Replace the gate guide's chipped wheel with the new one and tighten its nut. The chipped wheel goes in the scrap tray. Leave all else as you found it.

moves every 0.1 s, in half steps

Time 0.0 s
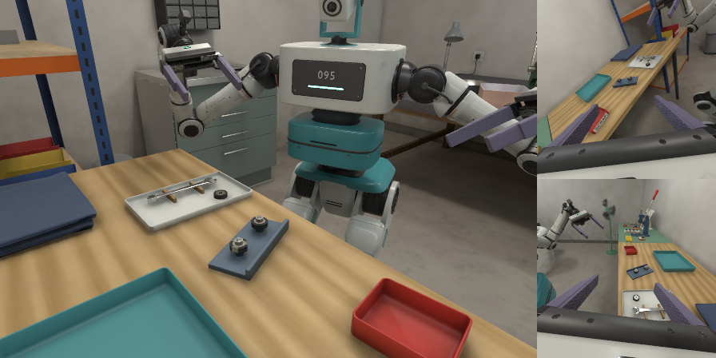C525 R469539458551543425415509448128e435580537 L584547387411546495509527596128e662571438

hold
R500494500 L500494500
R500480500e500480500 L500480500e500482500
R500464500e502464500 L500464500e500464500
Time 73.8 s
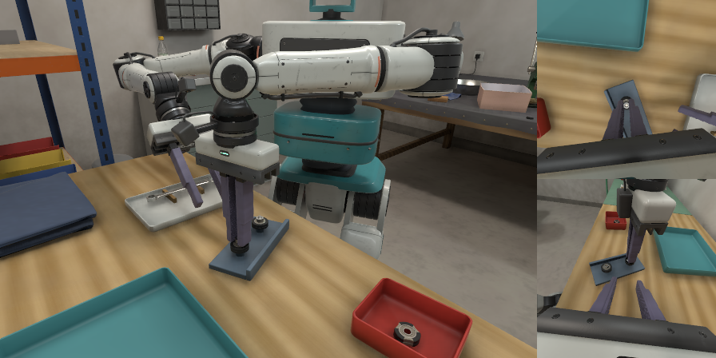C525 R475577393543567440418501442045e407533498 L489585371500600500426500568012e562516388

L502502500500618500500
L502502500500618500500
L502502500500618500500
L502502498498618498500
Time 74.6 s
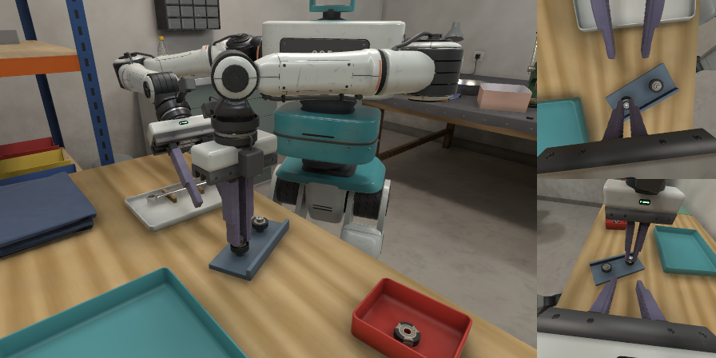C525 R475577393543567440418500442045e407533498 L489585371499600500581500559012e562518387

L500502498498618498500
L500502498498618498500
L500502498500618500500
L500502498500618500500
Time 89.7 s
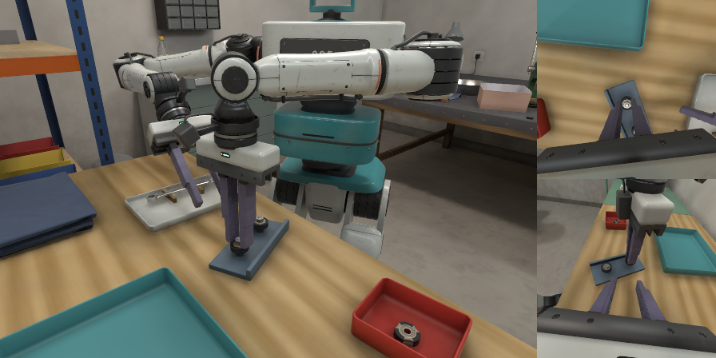C525 R475577393543567440418500442045e407533498 L489585371500600499413500550020e562518387

L500500500502384500500
L500500500500384500500
L500500500500384500500e500486502
L500500502500384502500
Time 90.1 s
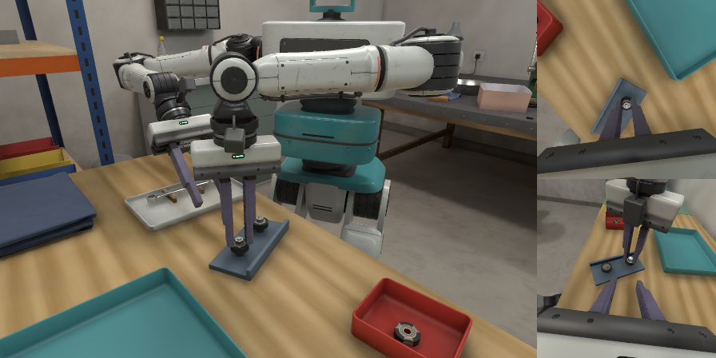C525 R475577393543567440418501442045e407533498 L489585371500600500406500466020e562516388

L500500500500384502500
L500500500500382500500
L500500500500390500489
L500500500500432500500
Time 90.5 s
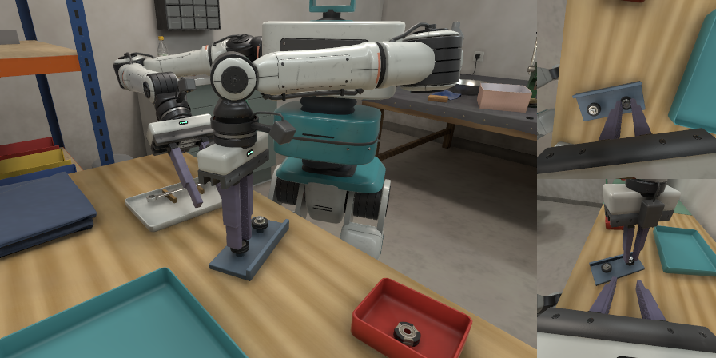C525 R475577393543567440418501442045e407533498 L489585371500600499460499408020e562515388

hold
hold
L500500500500500500500
hold
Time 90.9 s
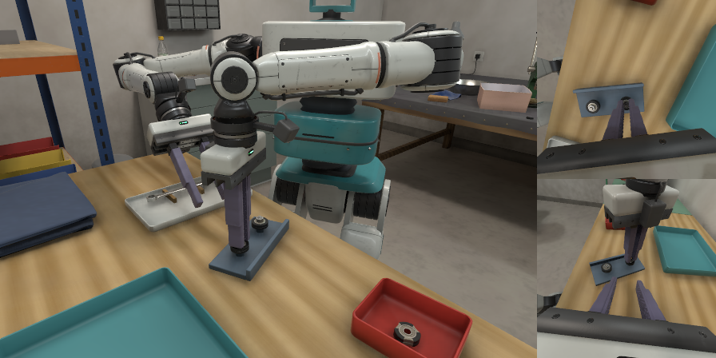C525 R475577393543567440418501442045e407533498 L489585371500600499464499407012e562515388

L500500500500508500500
L500500500500548500500
L500500500500592500497
L500500500500612500497
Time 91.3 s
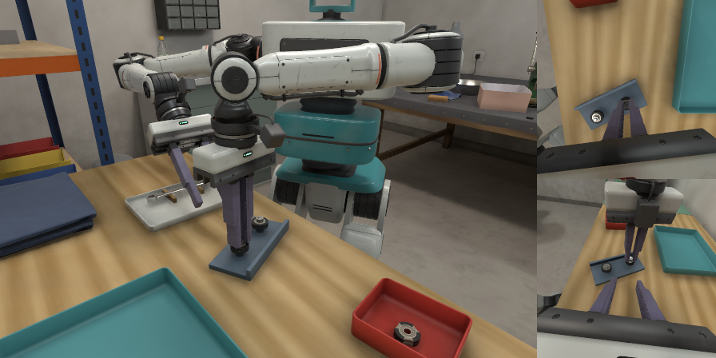C525 R475577393543567440418501442045e407533498 L489585371500600500426500433012e562515388

L500500500500616498497
L500500500500616498497
L500500500500616500505
L500500500500616500500
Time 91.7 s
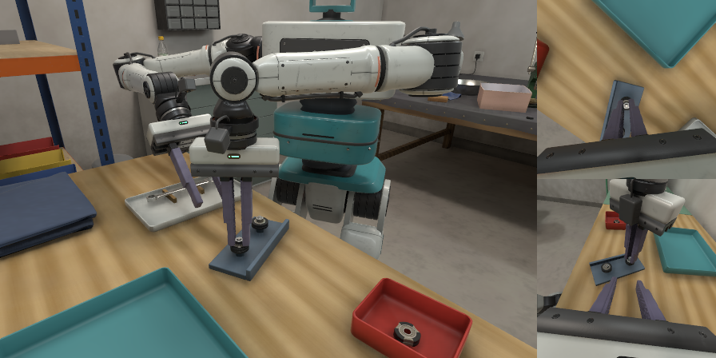C525 R475577393543567440418501442045e407533498 L489585371500600500401500513012e562516388

L502500500500618500500
L502500500500618500500
L502500500500616498500
L502500500500616498500
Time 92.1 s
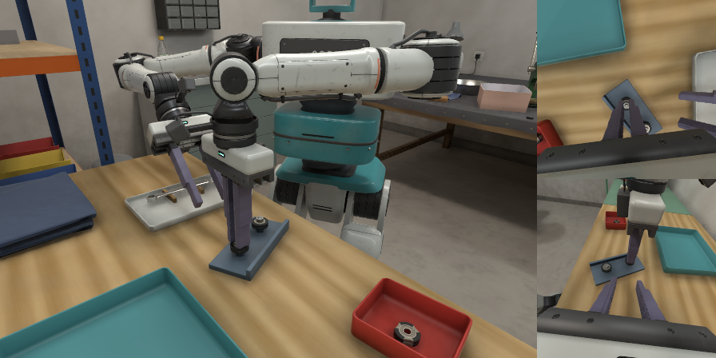C525 R475577393543567440418501442045e407533498 L488585371500600500447500585012e562517388

L502500500500616500500
L502500500500616500500
L502500500498616498500
L502500500498616498500
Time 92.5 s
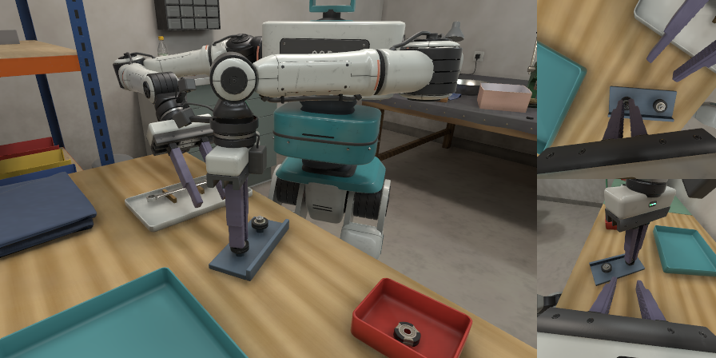C525 R475577393543567440418501442045e407533498 L488585371500600499530501595012e562518387

L502500498500616500500
L502500498500616500500
L502500498500616498500
L502500498498616498500
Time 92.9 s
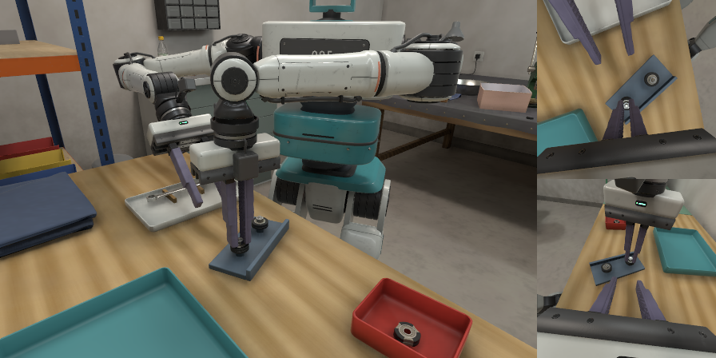C525 R475577393543567440418501442045e407533498 L489585371500600500592500538012e562518387

L502500498498616500500
L502500498500616498500
L500500498500616498500
L500500498498616500500
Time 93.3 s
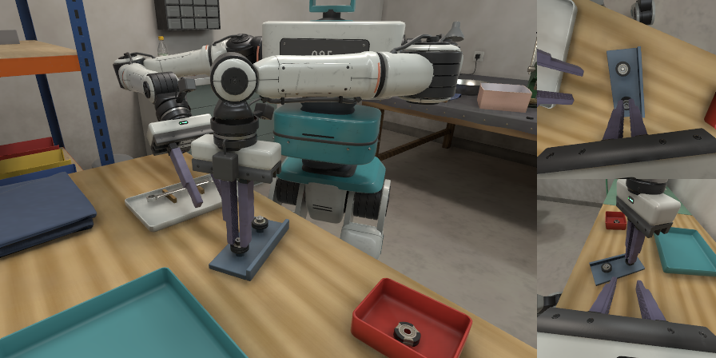C525 R475577393543567440418500442045e407533498 L489585371500600500589500454012e562519387

L500500498498608500510
L500500498498568500508
L500500498500526500500
L500500498500504500500
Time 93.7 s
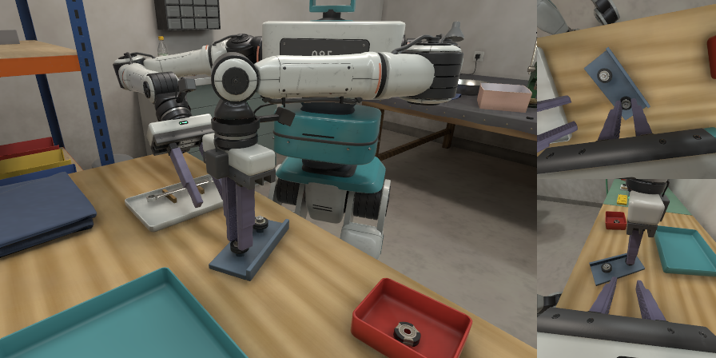C525 R475577393543567440418500442045e407533498 L489585371500600500562500422020e562519387

hold
hold
hold
hold
R498498502499498504500 L500500502500452500500
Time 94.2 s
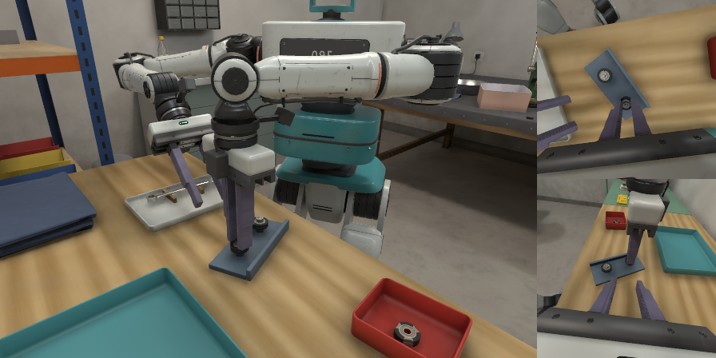C525 R475577393543567440418501442045e407533498 L489585371500600500562500422020e562519387

R495496509501492510497 L500500502500404500500
R482488526500476528500 L500500500500386500500
R470482542502458549500 L500500500500384500500
R460480557504440561500 L500500500500382500500
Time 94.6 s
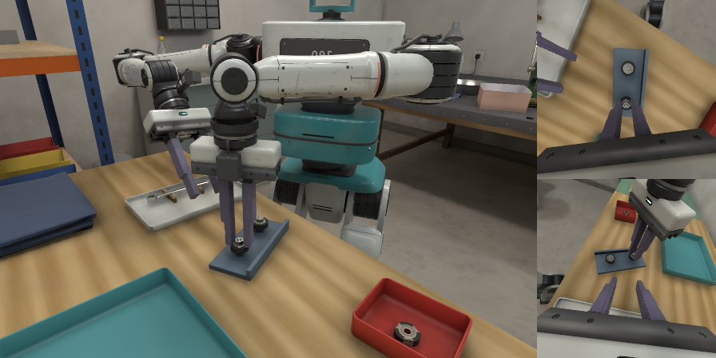C525 R471575398538575446431484429043e407530499 L489585371500600500599500489020e562519387

R453484568509428568493 L500500500500382502500
R448494572513418566500 L500500500500384502500
R448504572518414561497e499476474 L500500500500384500500
R448514574521410553500 L500500498500384500500
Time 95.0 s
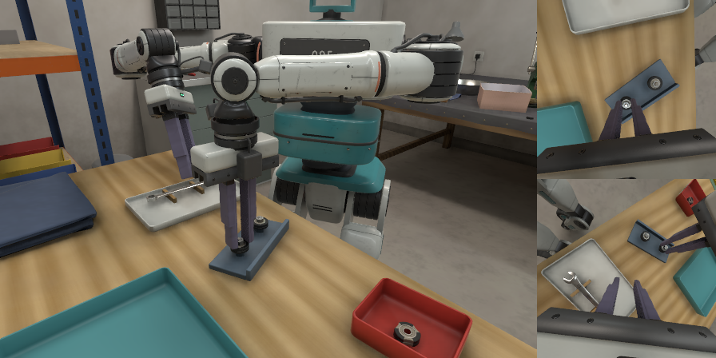C525 R460573413521593471494471404033e407525495 L489585371500600500572500569020e562518387

R448522574526410548500 L500500500500384500500
R455528567527418538500 L500500500500384502500
R463528554525430527500 L500500500500384502500
R475520533518456517500 L500498500500384502500
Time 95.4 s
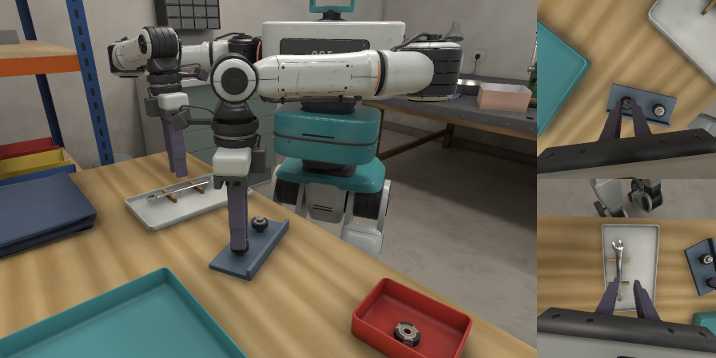C525 R450578427503600496556494417033e407524492 L489585371500600499494501600020e562518387

R488510515509480507497 L500500500502384500500
R497504506504494503500 L500500500502384500500
L500500500500382500500
R500500500 L500500500498384500500
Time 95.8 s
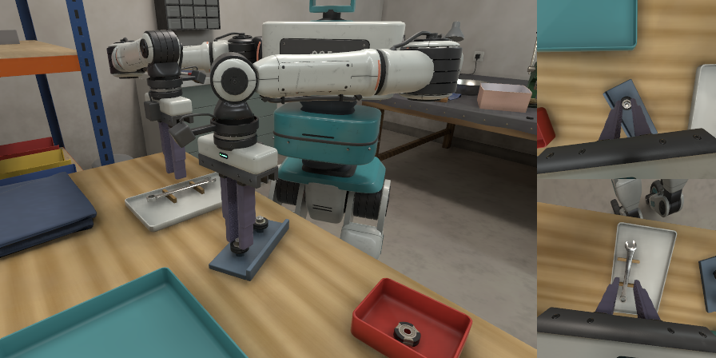C525 R449580429500600500563500423030e407524491 L489585371500600500419500559020e562517387

L500500500500384500500
L498500500500384502500
L500500500500384502500
L500500500500384500500
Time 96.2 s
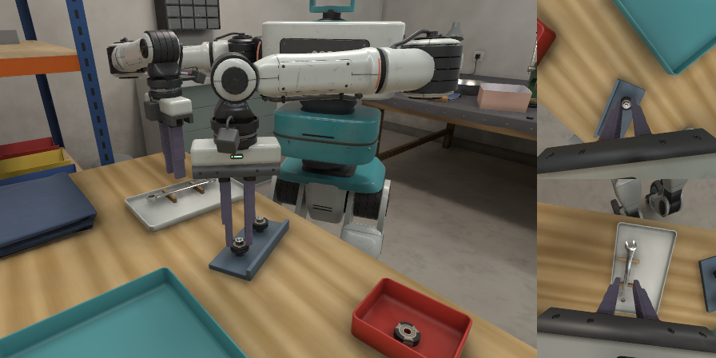C525 R449580429500600500563500422030e407524491 L489585371500600500403500477020e562517387

L500500500500382500500
L500500502500384500500
L500500500502392500489
L500500500502432500500
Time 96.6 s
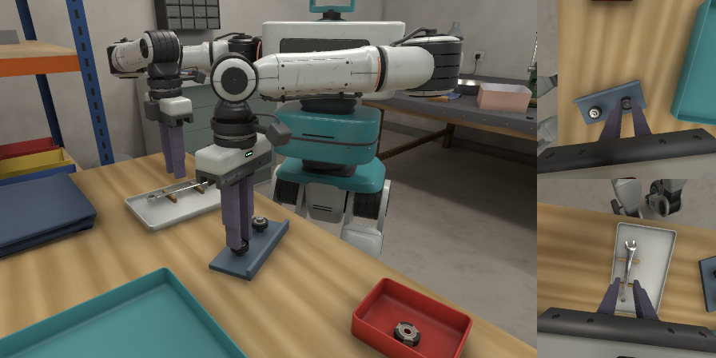C525 R449580429500600500563500422030e407524491 L489585371500600500454500411020e562516388

L500500500500476500500
hold
hold
L500500500500500500500
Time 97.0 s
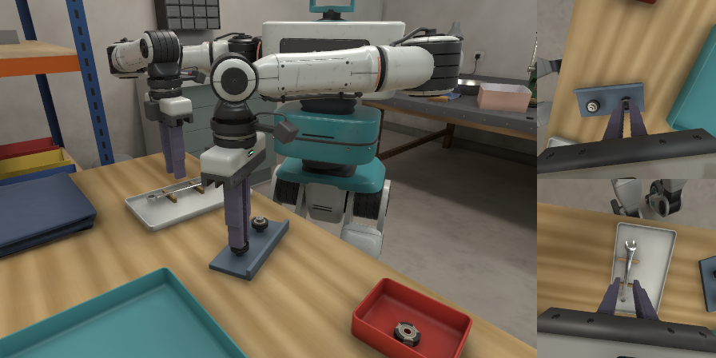C525 R449580429500600500563500422030e407524491 L489585371500600500464500407012e562516388

hold
L500500500500500500497
L500500500500500500497
L500500500500500500497
L500500500500500500505
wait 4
L500500500500548500500
L500500500500596500500
L500500500500614500500
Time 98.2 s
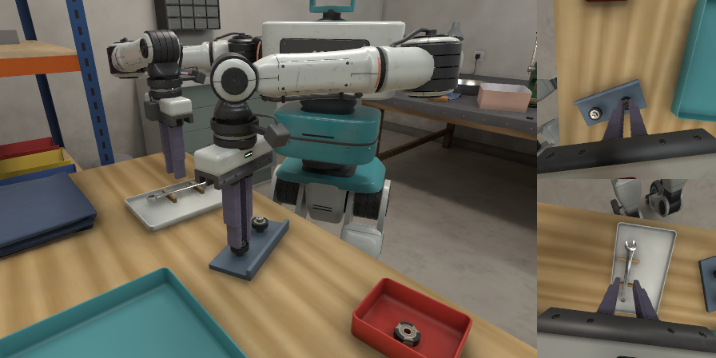C525 R449580429500600500563500422030e407524491 L489585371500600500434500425012e562517388

L500500500500614500500
L500500500498614500500
L500500500498614500500
L500500500500616500500
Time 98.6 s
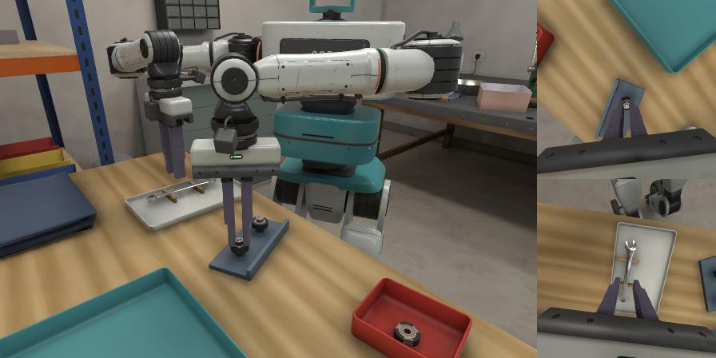C525 R449580429500600500563500422030e407524491 L489585371500600500400500501012e562517387

L500500500500616498500
L500500500500614500500
L500500500500614500500
L500500500500616500500
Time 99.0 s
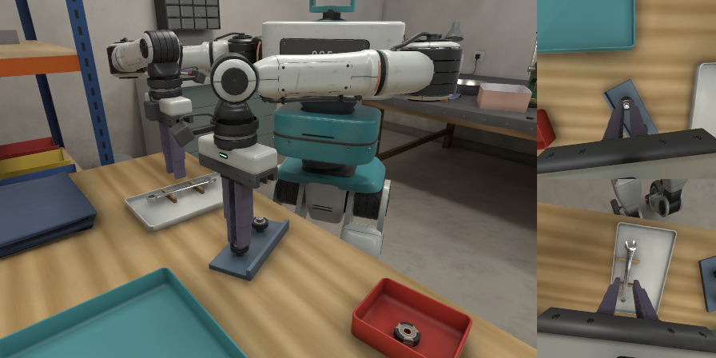C525 R449580429500600500563500422030e407524491 L489586371500600500436500576012e562518387

L500500500500616500500
R500502500 L500500500500614500500
R500506500500498500500 L500500500498614500500
R500520502 L500500500498614500500
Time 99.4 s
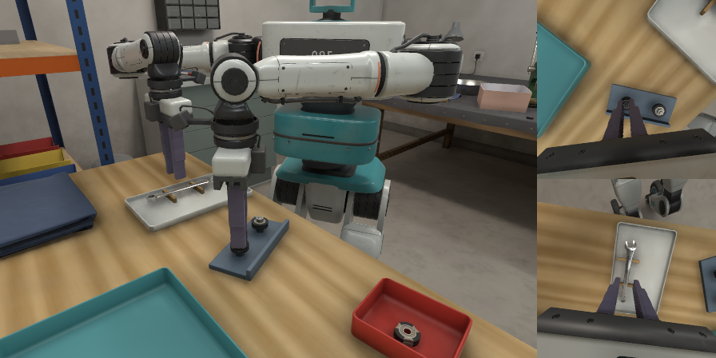C525 R449580429500600500563500423030e407525491 L489586371500600500516500599012e562518387

R498532502 L500500500500616498500
R498538500500498500500 L500500500500616498500
R500540500 L500500500500614500500
R500532500 L500500500500614500500
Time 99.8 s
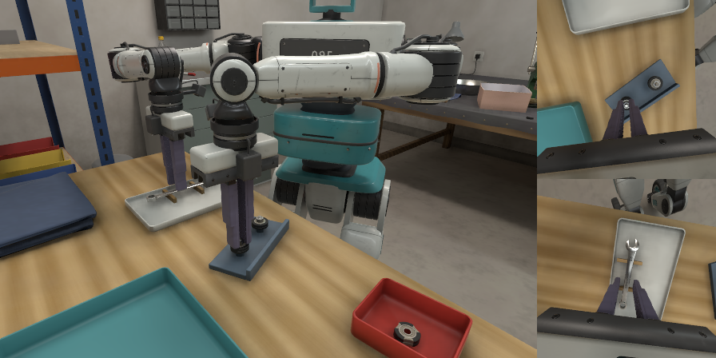C525 R449588429500600500564500423030e407527492 L489586371500600500585500552012e562519387

R500522500 L500500500500616500500
R500510500 L500500500500616500500
R500504500500500500470 L500500500500606500512
L500500500498566500500
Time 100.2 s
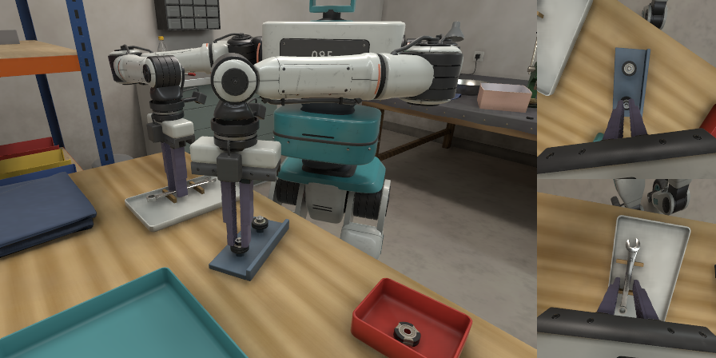C525 R449591429500600500564500423030e407528492 L489586371500600500596500471012e562519387

L500500500498524500500
hold
hold
hold
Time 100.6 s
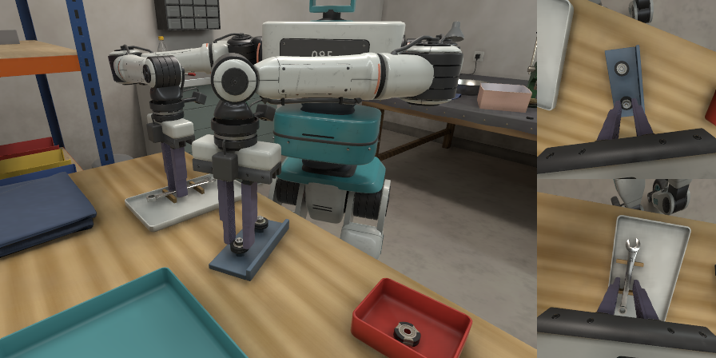C525 R449591429500600500564500423030e407528492 L489586371500600499592500461024e562519387

hold
hold
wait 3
R500498500 L500498500
R500492500 L500496500
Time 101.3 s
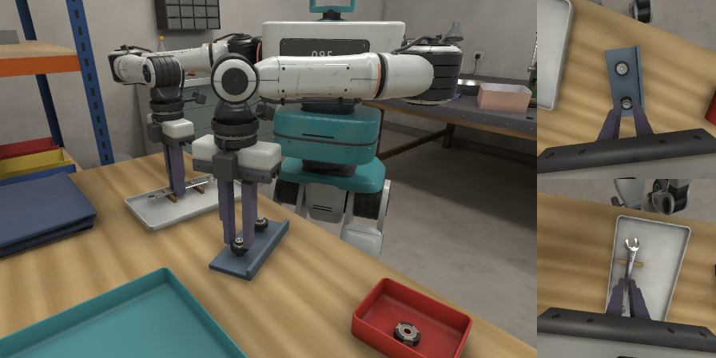C525 R449591429500600500564500423012e407528492 L489586371500600499592500461024e562519387

R500478500 L500486500
R500464500 L502476500
R500456500 L502470502500494500500
R500456500 L501468504498480502510
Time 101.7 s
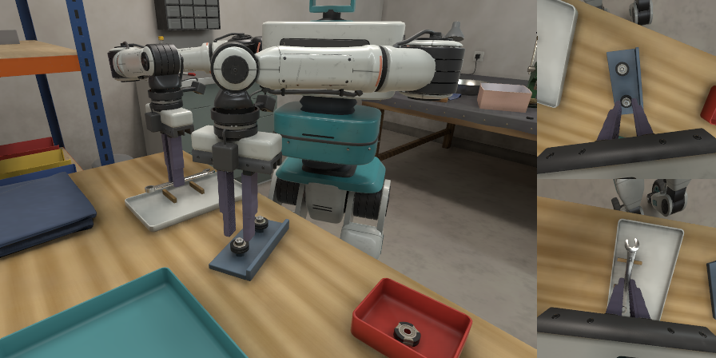C525 R448584429500600500564500423012e407526491 L489581371500600499593500463024e562517387

R500470500e501486494 L505474511491454505500
R500484500e501486496 L510480515487428510520
L511486520486410516500
L511488522487400522529
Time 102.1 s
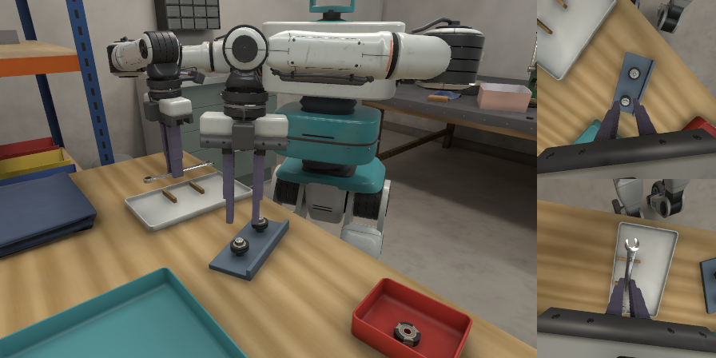C525 R448580429500600500564500423012e407524491 L490576375495599489599506510041e569513385

L511490524488396527500
L513494526490396529510
L513498524494398533500
L511500524495400538510
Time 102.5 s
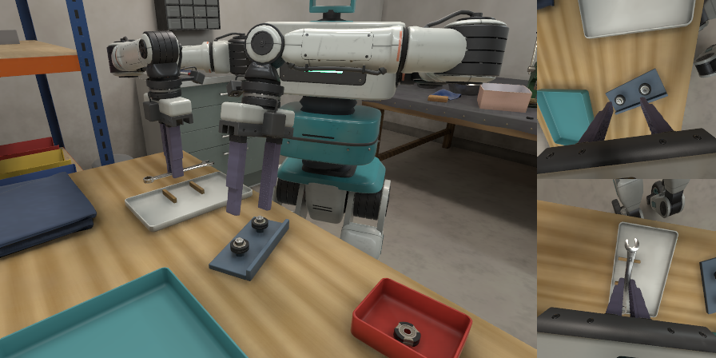C525 R448580429500600500564500423012e407524491 L493575380488596473561528574063e575511383

L513502524496402542500
L513502526496404544510
L513504524500404548500
L513506524501406553510
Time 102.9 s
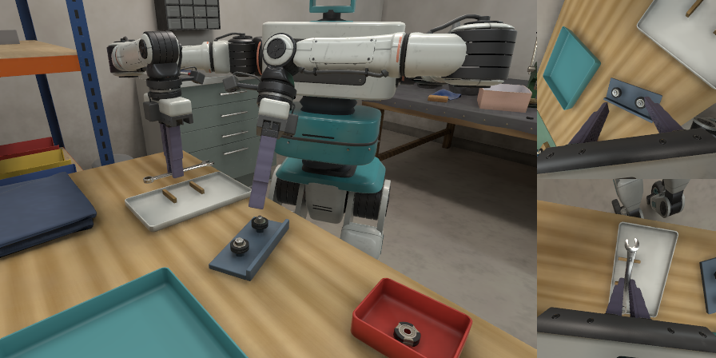C525 R448580429500600500564500423012e407524491 L496575385481589459486539591083e577513382

L513510524502408557500
L511512526504412559507
L511514524506422557500
Re500500502 L510512519505434551500e488536502
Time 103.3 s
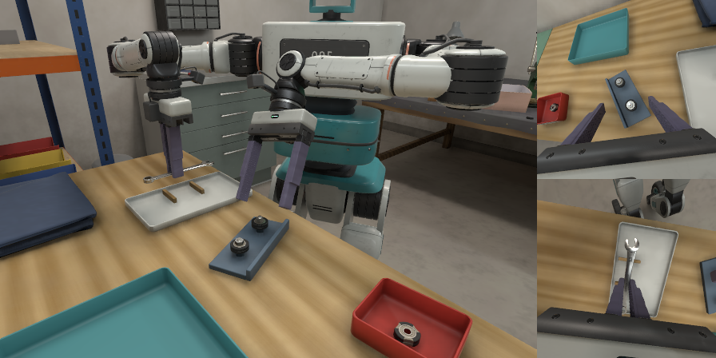C525 R448580429500600500564500423012e407524491 L498578390475580446422516561100e576521382

L506508513503454535500e485514504
L503504506502476518500e490498503
L502500502501492508500
L502500500502498502503
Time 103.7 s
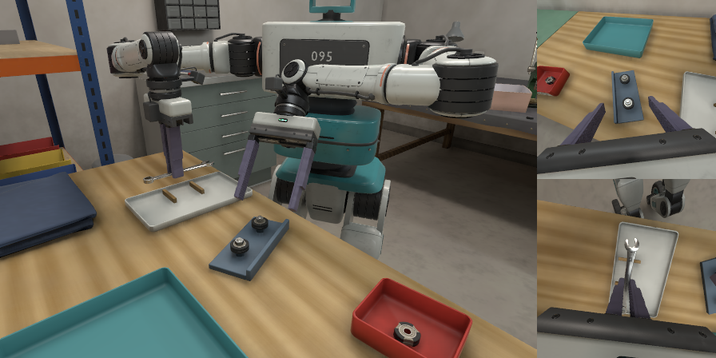C525 R448580429500600500564500423012e407524491 L499579392473576441409500542100e574523383

hold
hold
hold
L500500500500500500503
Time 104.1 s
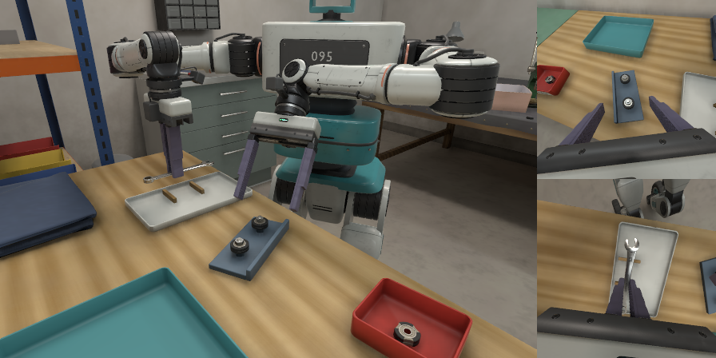C525 R448580429500600500564500423012e407524491 L499579392473577442409500541103e574523383

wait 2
R500498498 L500502500
R501496492500502500500 L500506500
R503486474500510500500 L500520500
R506476452500520502500 L500534500
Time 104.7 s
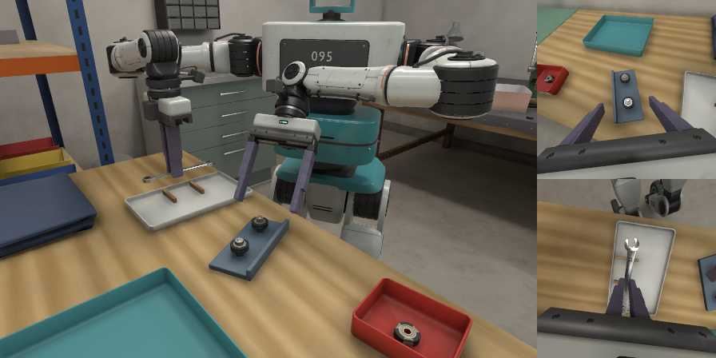C525 R449579427500600500562500421012e408524488 L499581392473577442409500541103e574524383

R510468423500532502500 L500542498
R514466399500540500500 L500544498498500500500
R516474383498546500500 L500538500
R515490375498550502500 L500528502
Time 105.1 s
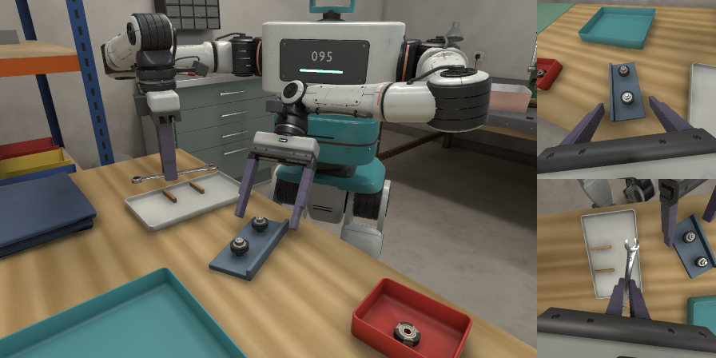C525 R452572406500600501537501407012e414522468 L499590392474576441409500541103e573529383

R515510373498552502500 L500514500
R514530377498550500500 L500506500500500500460
R514548393496542499500 L500502500500500500460
R514554411496536501500 L500500500500500500460
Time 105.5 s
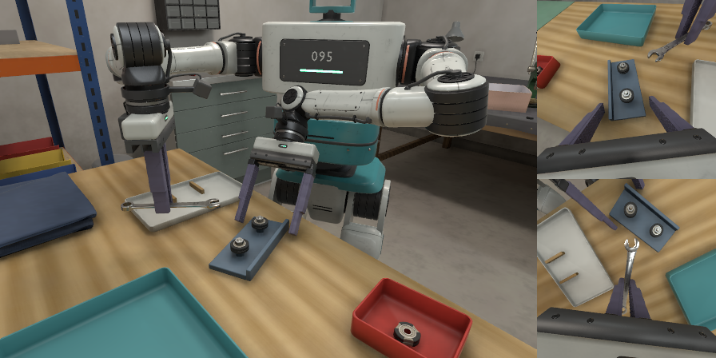C525 R455578381501600501502501400012e427523448 L499592392474576441409500541103e573530383

R516544440496524501500
R516534468498514502500 L500500500500500500470
R516520488
R514510498
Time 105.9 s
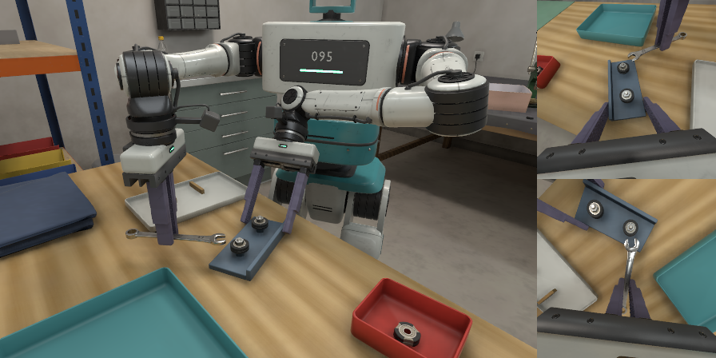C525 R459585372500600500489500401012e433525442 L499592392474576441409500541078e573530383

R510504501
hold
R502500500
hold
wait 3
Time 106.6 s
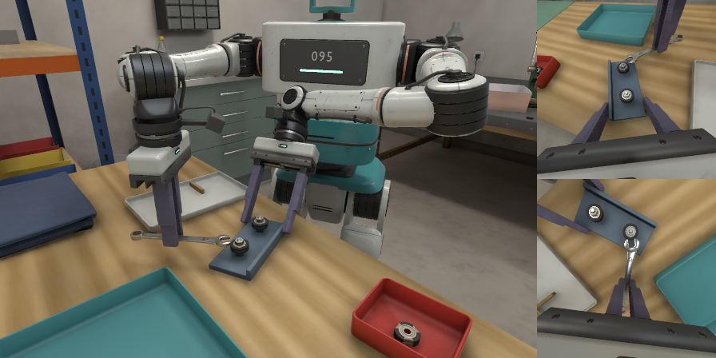C525 R460585372500600500489500401012e434526442 L499592392474576441409500541078e573530383

R502500502500502498500
R504502503
R508502503
R512502504
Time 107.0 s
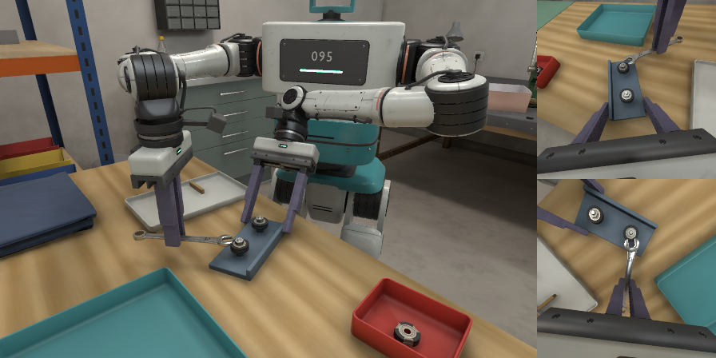C525 R462586373500600500488500401012e433526442 L499592392474576441409500541078e573530383

R512502502
R512502500
R512502500
R512502502
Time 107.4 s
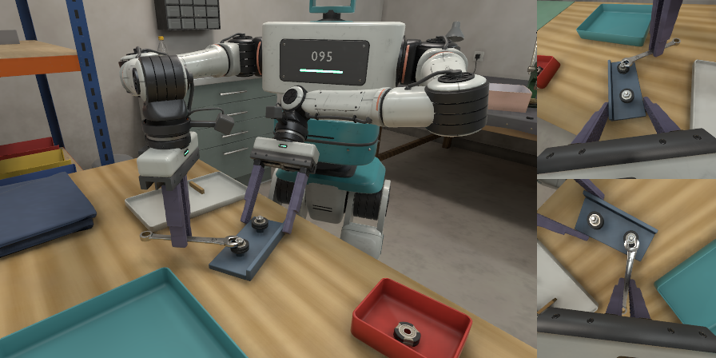C525 R464586373500600500488500401012e434526442 L499592392474576441409500541078e573530383

R510500501
R510498501
R510498501
R508500501
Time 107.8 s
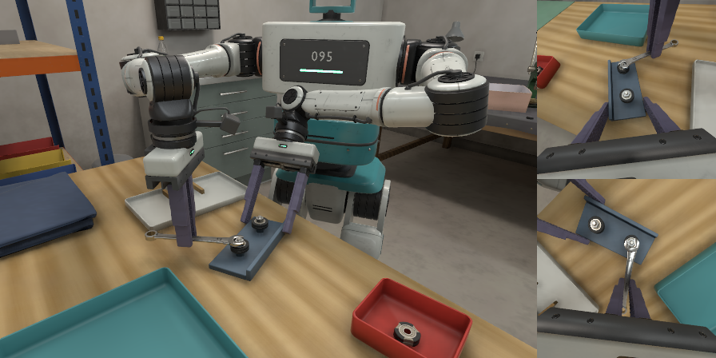C525 R466586373500600500488500401012e435526441 L499592392474576441409500541078e573530383

R504500501
hold
hold
R500500502500502500500
hold
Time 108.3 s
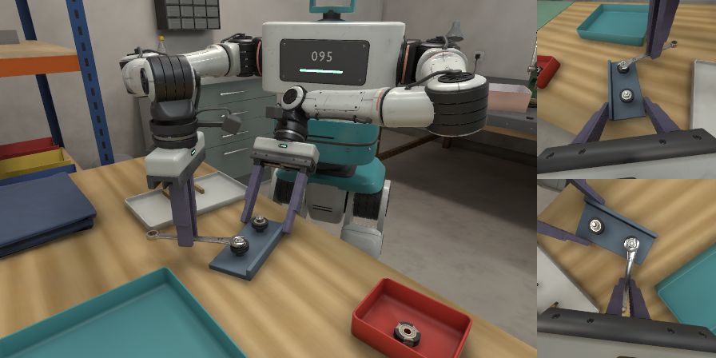C525 R466586373500600500487500401012e435526441 L499592392474576441409500541078e573530383

R501500506500508500500
R502498512500516500500
R504498517500520498500
R504500519500524498500
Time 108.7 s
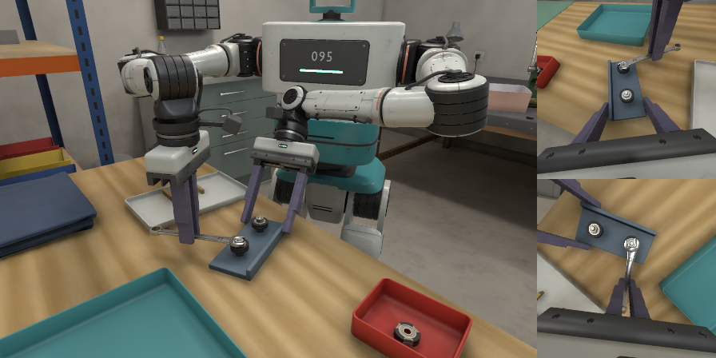C525 R467586376500600500476500403012e433527442 L499592392473576441409500541078e573530383

R506498519500526498500
R508498519500524498500
R506498515500522498500e491496509
R506500513500518498500e493492505
